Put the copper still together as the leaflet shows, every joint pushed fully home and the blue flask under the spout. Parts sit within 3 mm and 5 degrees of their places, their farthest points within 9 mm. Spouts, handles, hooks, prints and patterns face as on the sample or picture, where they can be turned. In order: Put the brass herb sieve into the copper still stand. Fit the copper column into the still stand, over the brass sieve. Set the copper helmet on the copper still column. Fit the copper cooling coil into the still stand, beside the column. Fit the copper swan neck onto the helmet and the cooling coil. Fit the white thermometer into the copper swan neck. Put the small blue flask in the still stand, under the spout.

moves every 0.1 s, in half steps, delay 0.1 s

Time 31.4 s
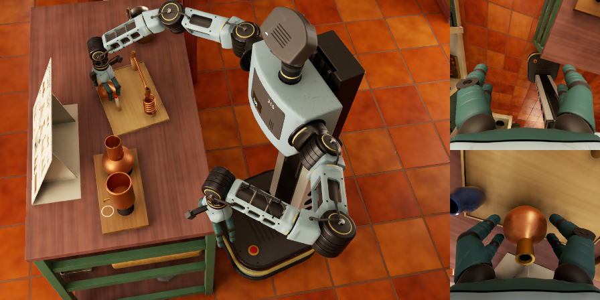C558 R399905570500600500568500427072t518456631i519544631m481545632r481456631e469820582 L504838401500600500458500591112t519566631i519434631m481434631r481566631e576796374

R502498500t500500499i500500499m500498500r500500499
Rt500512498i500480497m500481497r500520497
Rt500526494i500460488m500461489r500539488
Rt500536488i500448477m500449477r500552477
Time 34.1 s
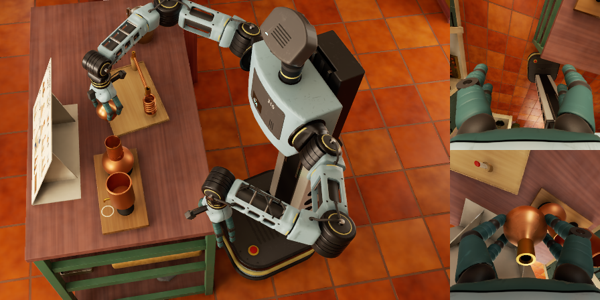C558 R413857510498600500569501427056t519465630i519537631m481537631r481464631e464799570 L504838400500600500458500591112t519566631i519434631m481434631r481566631e576796374

R533456382
R531474390498500500500
R525502415
R516526444
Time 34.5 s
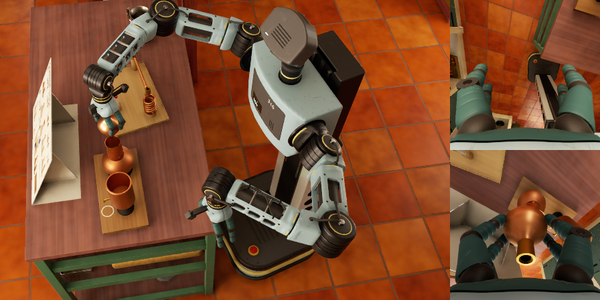C558 R418851490499600499568500427056t519465630i519537631m481537631r481464631e462796556 L505838400500600500458500591112t519566631i519434631m481434631r481566631e576796374

R509528473
hold
hold
hold
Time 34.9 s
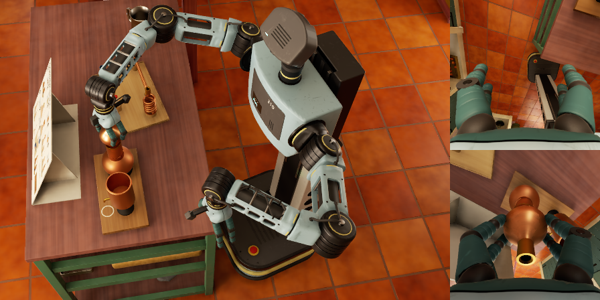C558 R419855485499600499568500427056t519465630i519537631m481537631r481464631e461797551 L505838400500600500458500591112t519566631i519434631m481434631r481566631e576796374

hold
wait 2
R501500504
hold
hold
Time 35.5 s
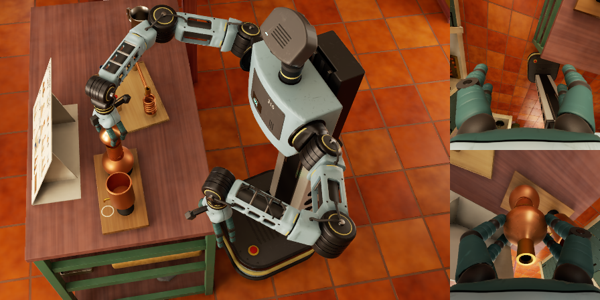C558 R419855485499600499568500427056t519465630i519537631m481537631r481464631e461798551 L505838400500600500458500591112t519566631i519434631m481434631r481566631e576796374

Rt499532490i501449476m501450477r501550477
Ri501449476m501450477r501550477
Ri501449476m501450477r501550477
Ri501449477m501450478r501550477
R502498502i501449477m501450478r501550477
R501502504498500500500i501449477m501450478r501550477
R499508506i501449476m501450477r501550477
R499518504i501449476m501450477r501550477
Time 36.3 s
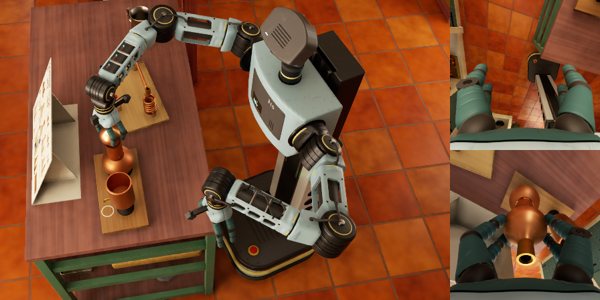C558 R419856485499600498569500427056t519465630i519537631m481537631r481464631e461798551 L505838400500600500458500591112t519566631i519434631m481434631r481566631e576796374

R499524504i501449476m501450477r501550477
R502528502i501449476m501450477r501550477
R502530502i501449476m501450477r501550477
R499538504i501450477m502451477r501550477
